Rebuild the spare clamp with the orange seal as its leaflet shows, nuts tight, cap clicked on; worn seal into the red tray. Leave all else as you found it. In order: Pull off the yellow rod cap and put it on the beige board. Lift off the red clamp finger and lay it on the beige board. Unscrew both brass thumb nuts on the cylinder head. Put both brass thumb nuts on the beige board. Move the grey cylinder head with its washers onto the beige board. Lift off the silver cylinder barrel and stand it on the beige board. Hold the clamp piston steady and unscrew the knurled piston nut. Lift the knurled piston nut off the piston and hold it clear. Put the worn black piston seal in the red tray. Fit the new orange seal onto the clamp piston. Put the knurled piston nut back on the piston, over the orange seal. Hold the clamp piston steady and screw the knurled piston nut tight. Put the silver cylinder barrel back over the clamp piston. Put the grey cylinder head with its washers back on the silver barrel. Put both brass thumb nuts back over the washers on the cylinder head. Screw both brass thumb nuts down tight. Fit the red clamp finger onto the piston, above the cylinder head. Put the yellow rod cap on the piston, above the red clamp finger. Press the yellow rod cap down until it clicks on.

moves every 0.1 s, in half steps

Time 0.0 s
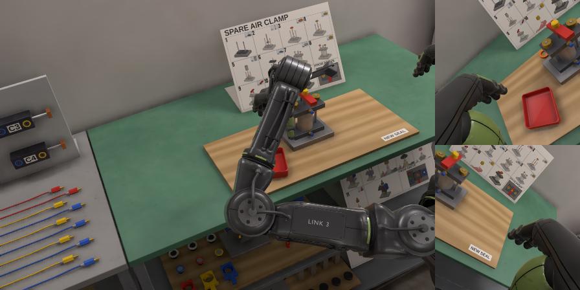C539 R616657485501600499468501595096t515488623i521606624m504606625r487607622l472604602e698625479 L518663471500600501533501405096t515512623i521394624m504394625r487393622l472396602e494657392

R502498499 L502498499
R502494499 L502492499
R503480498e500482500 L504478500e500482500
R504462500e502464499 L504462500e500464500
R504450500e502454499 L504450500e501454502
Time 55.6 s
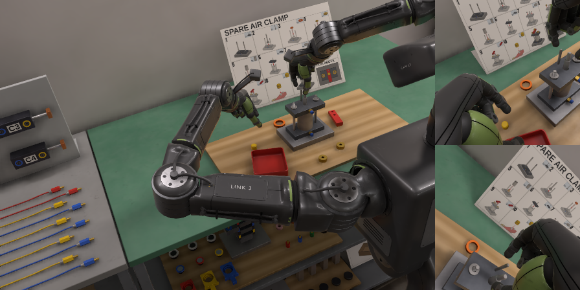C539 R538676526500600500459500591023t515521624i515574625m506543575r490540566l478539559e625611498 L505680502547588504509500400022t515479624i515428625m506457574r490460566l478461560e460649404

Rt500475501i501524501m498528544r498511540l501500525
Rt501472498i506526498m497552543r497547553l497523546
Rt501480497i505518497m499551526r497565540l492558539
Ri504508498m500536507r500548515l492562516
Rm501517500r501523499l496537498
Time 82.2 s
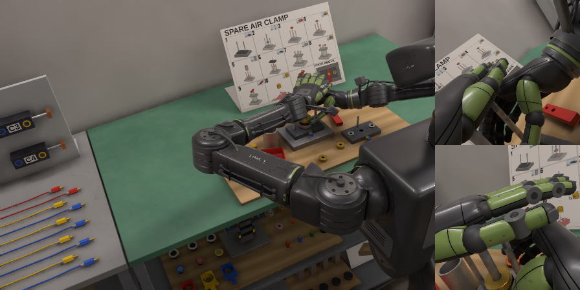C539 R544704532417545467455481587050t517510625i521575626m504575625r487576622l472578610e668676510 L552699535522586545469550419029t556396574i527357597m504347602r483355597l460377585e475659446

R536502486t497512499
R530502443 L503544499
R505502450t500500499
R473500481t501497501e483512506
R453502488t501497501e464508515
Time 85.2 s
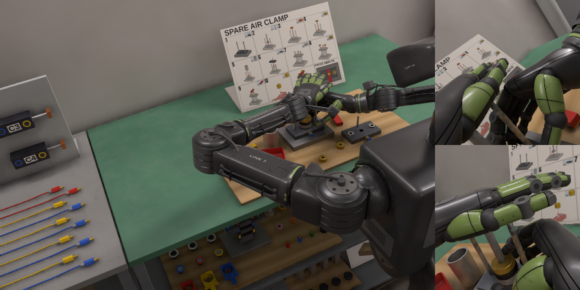C539 R546704525417546469456481588043t514519624i521575626m503581626r487576622l472578610e671680508 L552699535523586546469551420029t556396574i527357597m504347602r483355597l460377585e475660445

R454500512m501494499
R471498540m501493499
R501498546m500498500
R530500534
R545500533t499507500m500501500
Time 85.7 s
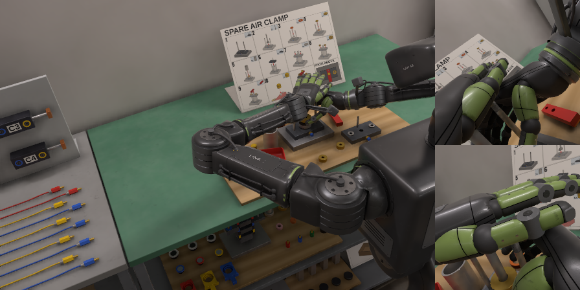C539 R542704530417545467455481587050t517510625i521575626m504574625r487576622l472578610e666677510 L552699535522586545469550419029t556396574i527357597m504347602r483355597l460377585e475659446

R545498533t498511500m500501500
R526500521t498511500
Rt499505500
Rt500499500
hold
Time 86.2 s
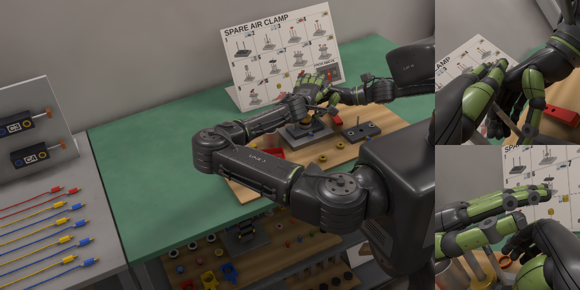C539 R548703534417545468455481587040t514520625i521575626m504575625r487576622l472578610e670674509 L552699535523586545469551419029t556396574i527357597m504347602r483355597l460377585e475660445

R501500496
R512502466
R517502438
R499500450
R472500478
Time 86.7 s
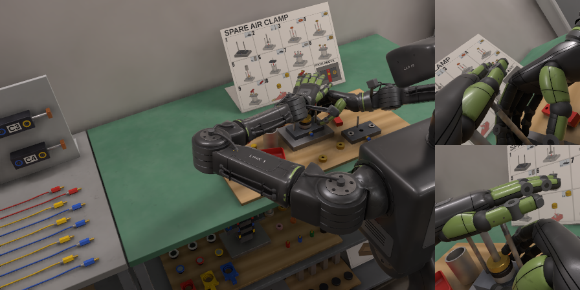C539 R550703525417546469456481588042t515519625i521575626m504576625r487576622l472578610e675679506 L552699535522586546469551419029t556396574i527357597m504347602r483355597l460377585e475660445

R455502488
R448502490e456508517
R454498512m501494500
R468498541m501493499
R501498546m500498500
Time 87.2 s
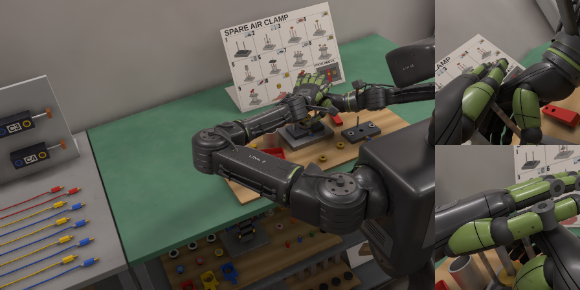C539 R539703528417545467455481587043t515517625i521575626m504575625r487576622l472578610e665679510 L552699535523586545469551420029t556396574i527357597m504347602r483355597l460377585e475660445

R530500532500502500500
R541500532t498507499m500501500
R541500527t497511499m500501500
R536500486t498512499
R530504443t499508499
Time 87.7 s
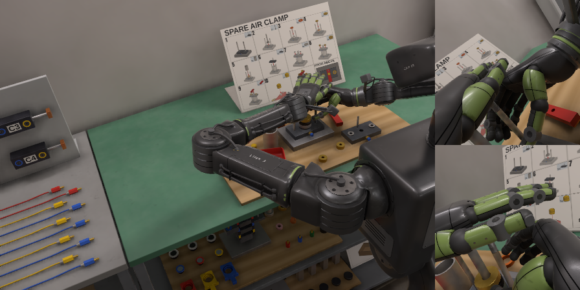C539 R548703531417545468456481588041t514519624i521575626m504575625r487576622l472578610e672676508 L552699535523586545469550419029t556396574i527357597m504347602r483355597l460377585e475659445

R502502451t500501500
R474500479t500497500
R455500488
R448500490
R454500514t501499500m501494499
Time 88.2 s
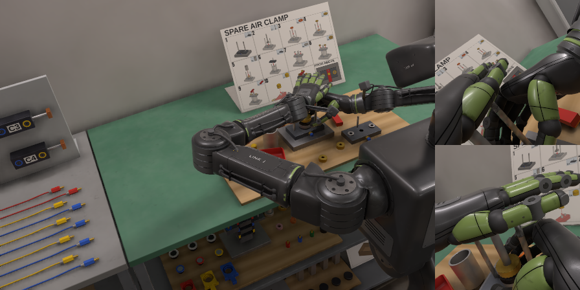C539 R543703524417545469457481588044t514519624i521575626m504580626r487576622l472578610e669682508 L552699535523586546469551420029t556396574i527357597m504347602r483355597l460377585e475660445

R471498540m501493499
R502496544m500498500
R530498534
R540500534t498506500m500501500
R541500527t497511500m500501500
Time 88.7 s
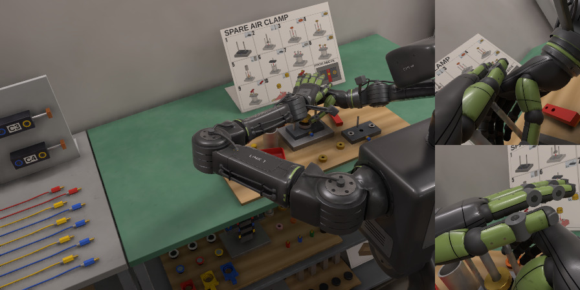C539 R544703532417545468456481588050t517510625i521575626m504574625r487576622l472578610e668677510 L552699535522586545469550419029t556396574i527357597m504347602r483355597l460377585e475659446

R536502485t498513500
R528502442t499508499e542518476
R502502451t500500499e515516489
R474500479t500497500e481514505
R455502488t501497500e462516513
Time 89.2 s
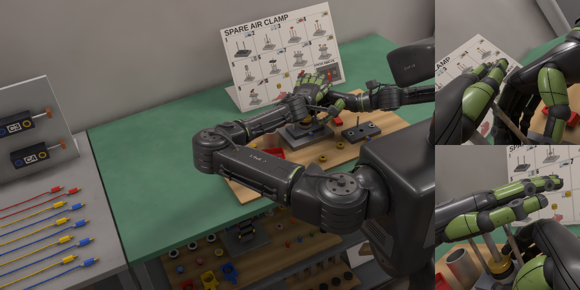C539 R548703525416546469457480588042t514520624i521575626m503579626r487576622l472578610e673679507 L552699535523586545469551419029t556396574i527357597m504347602r483355597l460377585e475660445

R446502489e457516515
R454500512m501494499e456502517
R470498542m501493499
R501498546m500498500
R530500534
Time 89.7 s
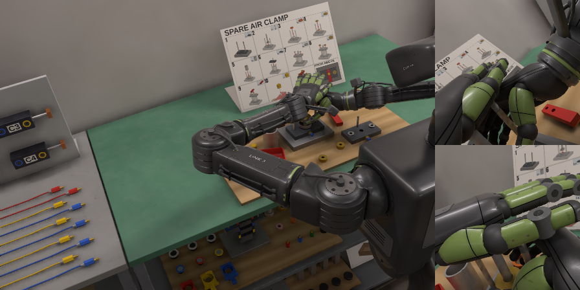C539 R540703529417545467455481587047t517513624i521575626m504574625r487576622l472578610e665678510 L552699535523586545469551419029t556396574i527357597m504347602r483355597l460377585e475660445

R541500532m500501500
R541500527t497511500m500501500
R536500485t497512500
R530504443
R502502451t500501500
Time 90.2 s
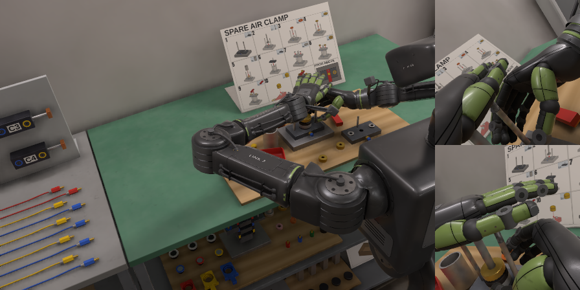C539 R550703527417545468456481588039t514521625i521575626m504575625r487576622l472578610e674678506 L552699535523586545469551420029t556396574i527357597m504347602r483355597l460377585e475660445

R474500479t501497500
R455500488
R448500490
R454500514m501493499
R472498543
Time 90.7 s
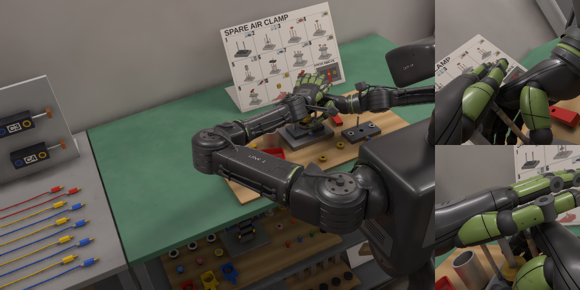C539 R540703525417545468456481588042t515518625i521575626m504576625r487576622l472578610e666682509 L552699535523586546469551420029t556396574i527357597m504347602r483355597l460377585e475660445

R503498546m500498500
R530498534m500501500
R541500532t498507499
R538500524t498511499
R533502483t499512499
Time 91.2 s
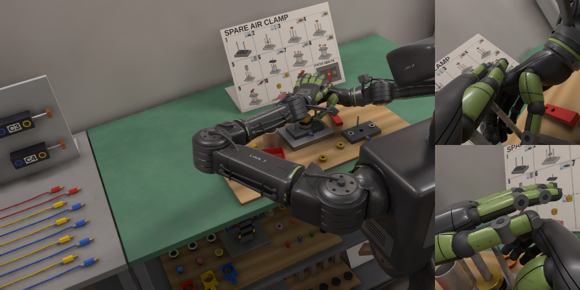C539 R547703533417545468456481588044t515516624i521575626m504575625r487576622l472578610e670676509 L552699535523586545469550419029t556396574i527357597m504347602r483355597l460377585e475659445

R528502442t500505500
R505502450t500499500e516520487
R474500479e482506508
R454500490e462512515
R450502491m500495500e458516513
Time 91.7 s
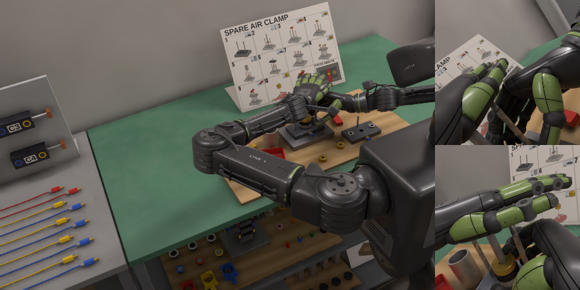C539 R546703525416545469457481588044t515519624i521575626m504581626r487576622l472578610e671681507 L552699535523586546469551420029t556396574i527357597m504347602r483355597l460377585e475660445

R456500512m501493499e458498518
R472498543m500493499e467480519
R501498546m500498500e492476510
R530498534m500501500e522474498
R545500533t498507500e533474494
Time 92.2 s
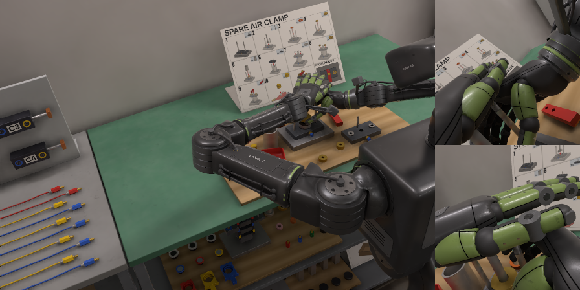C539 R542703530417545468456481588050t516510625i521575626m504574625r487576622l472578610e667677510 L552699535522586545469550419029t556396574i527357597m504347602r483355597l460377585e475659446

R544500531t498511500e531476493
R524500521t499511500e517486496
Rt500504500e504492500
R499502502t501499500
hold
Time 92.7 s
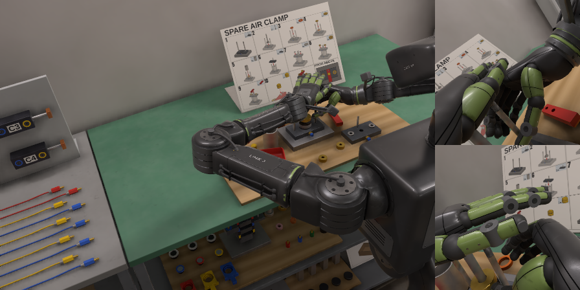C539 R548703534417545468456481588040t515520625i521575626m504575625r487576622l472578610e671673509 L552699535523586545469551419029t556396574i527357597m504347602r483355597l460377585e475660445

R500502500t500496500i500502500m500502500r500502500l500502500
R500500485502496494500
R497500471504496489500
R485500468506510491500e499536493
R476502473505526498500e490590483
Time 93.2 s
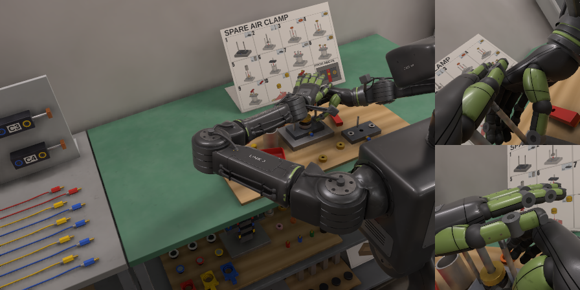C539 R546703529419550471456480588046t515516625i521577626m504577625r487577622l472580610e671675509 L552699535523586545469551420029t556396574i527357597m504347602r483355597l460377585e475660445

R479504483506528502500e483582484
R482500491506522502500e480554490
R488498497502512501500
R496500500
hold
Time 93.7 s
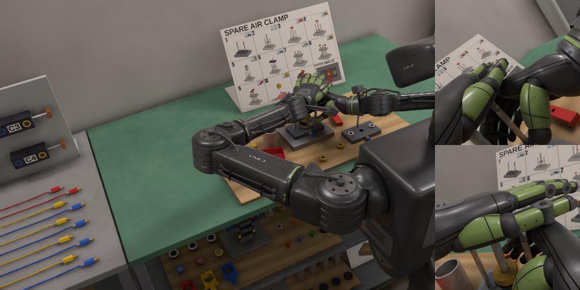C539 R543703527415550486471477593046t515516625i521577626m504577625r487578622l472580610e667687507 L552699535522586545469551419029t556396574i527357597m504347602r483355597l460377585e475660445

Rt500507500i500494500m500494500r500494500l500496500
Rt500513500i500488500m500488500r500488500l500489500
Rt500513500i500487500m500488500r500488500
Rt500502499i500499499m500501499r501496500
Rt501506498i500502499m500501499
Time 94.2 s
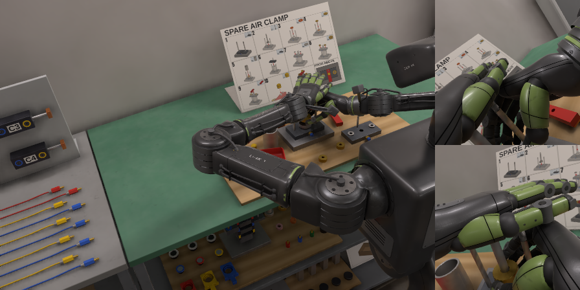C539 R543703527415550486471477593032t515523625i521567625m504571625r488566622l472569610e667687507 L552699535523586545469551419029t556396574i527357597m504347602r483355597l460377585e475660445

Rt501511497i500500499m500499499
Rm500498499
Rt500508498i500498500
Rt500509498m500497499
R500500506500494500500t500508498
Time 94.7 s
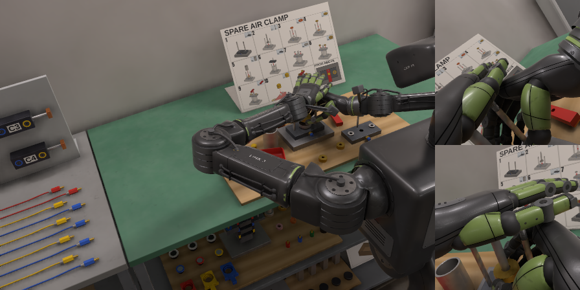C539 R543703527415550485471478593029t515525624i521566625m504572625r488568622l472569610e667687507 L552699535523586545469550419029t556396574i527357597m504347602r483355597l460377585e475659445

R499498508500484500500t500511498i500497499m500494499r500497500l501498500
R499496508500478500500
R499496508500474500500
R499496508500470500500
R498494510500470500500r500498499
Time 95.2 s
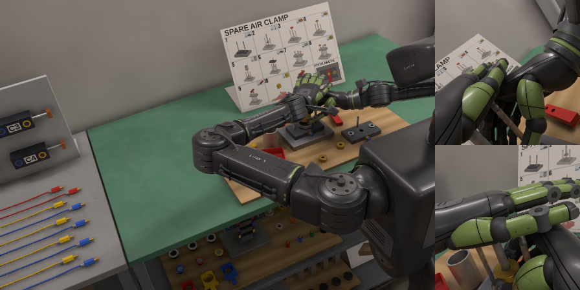C539 R543703527421550466450477583027t515525624i521563624m503572625r488565622l473567610e668676510 L552699535523586545469550419029t556396574i527357597m504347602r483355597l460377585e475660445

R496494509500476500500
R499494508500484500500
R500494506500492500500r499500500
Rt499512497
hold
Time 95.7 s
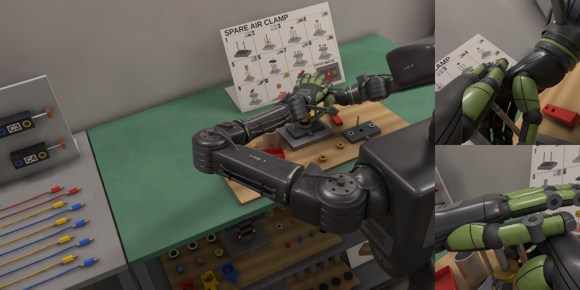C539 R543702527425550458441477578027t515525624i521563624m503571625r487564621l473567610e665665513 L552699535523586545469550419029t556396574i527357597m504347602r483355597l460377585e475660445

Rt500511497r501499500
L503542499
R501498503 L506524496
R502500501 L507502494
L504474495503498493500
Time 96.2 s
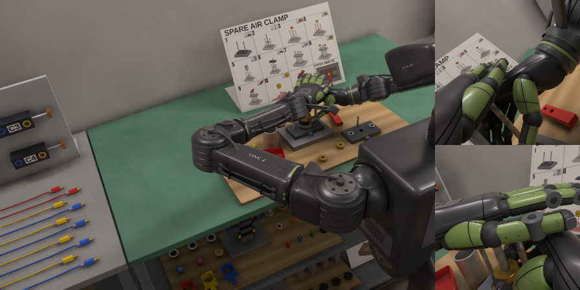C539 R543702527425550458441477578027t515525624i521563624m504571625r488564621l473567610e665665513 L553698535523587544470549418029t556396574i527357597m504347602r483355597l460377585e475659445

L497448492
R501496496m501494498 L471436480506496496500e479466468
Rt499510498 L444442469e466462445
Rm501493498l500499500 L423460462e460466428
L413474458501500498500e460468417
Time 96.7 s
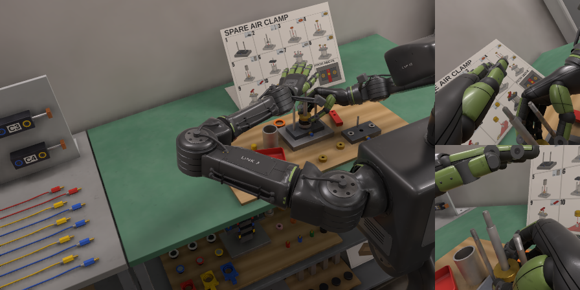C539 R543702527425550458442477578027t515526624i521563624m504572626r488564621l473567610e666665512 L539685528525585547473552419029t556396574i527357597m504347602r483355597l460377585e468651434

L415482453495498496500e468468418
L421484449490494494500e477462419
L431488451477488487500e490448433
L440490456465482479500e499444448
L444488456460478477500
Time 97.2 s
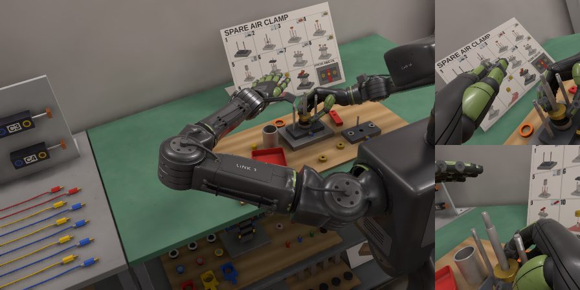C539 R543702527425550458441477578027t515526624i521563624m504572626r488564621l473566610e666665512 L520682515531589533488538408029t556396574i527357597m504347602r482355597l460377585e463639414

L446492452458478476500
L447492449458480476500
L453492451460482477500
L463492457467484480500
L473494470476488486500
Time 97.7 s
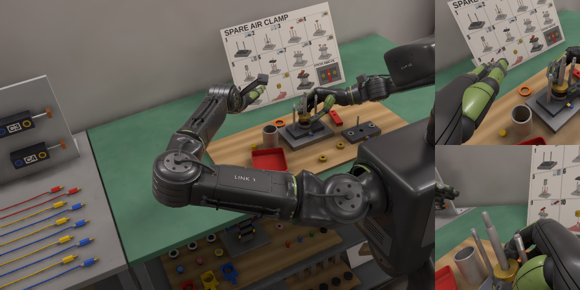C539 R543702527425550458441477578027t515526624i521563624m504572626r488564621l473566610e666665512 L507680502546588509509505401029t556396574i527357597m504347602r482355597l460377585e461639402

L487496484
L498498495496498499500
L503500499498500499500
hold
hold
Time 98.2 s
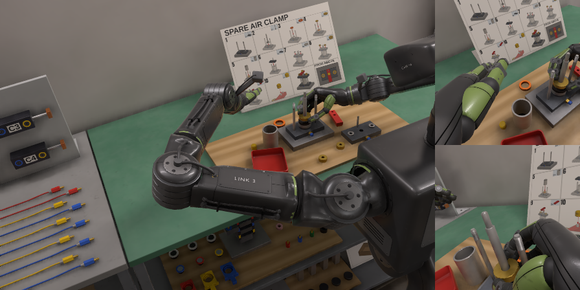C539 R543702527425550458441477578027t515526624i521563624m504572626r488564621l473566610e666665512 L506680501548588506510501401029t556396574i527357597m504347602r482355597l460377585e461640401

hold
hold
R503496499
R503496497
R503496497
hold
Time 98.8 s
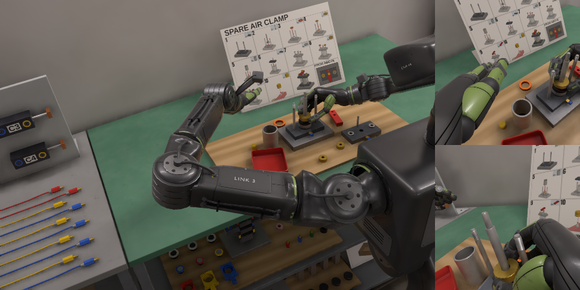C539 R543702527425550458442477578027t515526624i521563624m504572626r488565621l473566610e666665512 L506680501548588506510501401029t556396574i527357597m504347602r482355597l460377585e461640401

hold
hold
Lt504502502i499502502m500502502
Lt520521514i496510511m499522516r500511510l500502503
Lt520550532i491523520m499576519r502550523l503524516
Lt495578545i490532522m501601484r506591503l512566512
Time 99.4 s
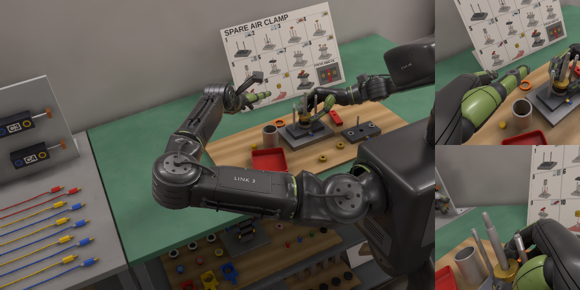C539 R543702527425550458441477578027t515526624i521563624m504572626r488565621l473566610e666665512 L506680501548588506510501401027t576428596i520373613m503401625r484389618l462393598e461640401

Lt451590537i493527515m503578455r507588464l517578481
Rt501509498m500492497r499498499 Lt446568518m502533455r505550448l513553458
Lt458539501i499506502l509518467
Lt482516497m500501494l504502487
Lr500500496l502500495
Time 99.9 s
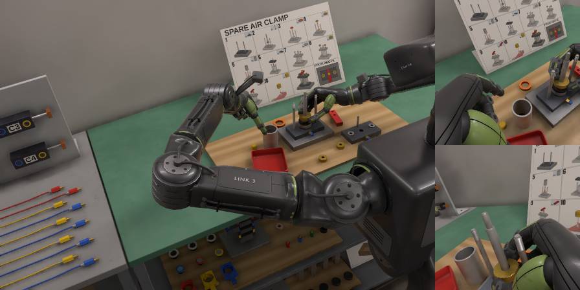C539 R543702527425550458442477578027t516526624i521563624m504572625r487564621l473566610e666665512 L506680501548588506510501401071t518512623i515395623m506457575r490460568l478462563e461640401

Lt496502499l501499496
R501496498 L509502506501500498500t498488501i500516502
R501490496 L523512524501504492500t499485501i500519502e504494532
R501482496t499510498i500499500m501492498r501499500 L540522544500508485500t500484501i500516501
R503468499 L554532563500510478500t500487500i500512500
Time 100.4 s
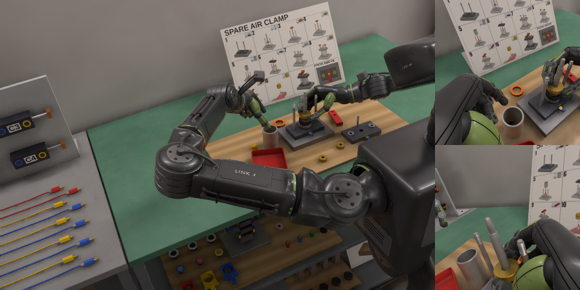C539 R543700526425550458442478578027t516526624i521563624m504572625r487563621l473566610e666663512 L513684508555583503506500400046t515496624i515414625m506457574r490460566l479461560e462639408

R503454499 L563538573502510475500t500488500i500505500
R503444499 L567540575502510473500t500493500i500505500
R501444498 L563536569502510475500t499500500i500501500
R501442498 L549528554501508481500t500496500i500506500m500500499r500500499
R501442496 L533518535501504487500t500499500i500501500m501500500r499500500e517530544
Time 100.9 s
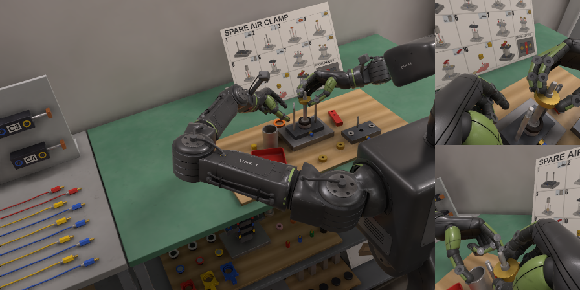C539 R543686527425551458441477578026t515526624i521563624m505572626r488563621l473566610e666651512 L528693526572570497497499400033t515487624i515422625m506456574r490460566l479461560e467651430

R501442496 L517506516503502493500t501494500i501506500r500500499e509514521
R503442497 Lt500499500i500499500r500500501
R504440500
R519444506 Lm499500500
R552462521498502499500 Lt500501500
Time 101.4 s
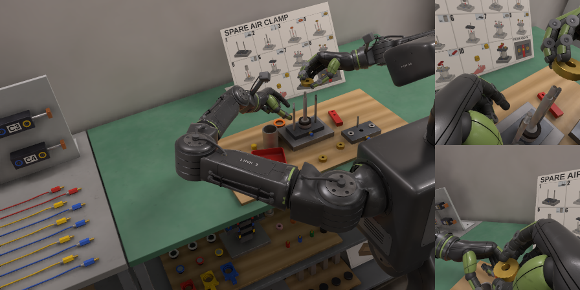C539 R546671528425551458441478578026t515526624i521562624m505572626r488563621l473566610e666634508 L529694527573568498496500400031t515485624i515421625m506457574r490460567l479461560e468653433

R580480532496504499500
R591492537496504500500e546476467 Lr500500499
R585498534496504500500e545496473
R567502527496504499500e536504480
R543502515e522504487
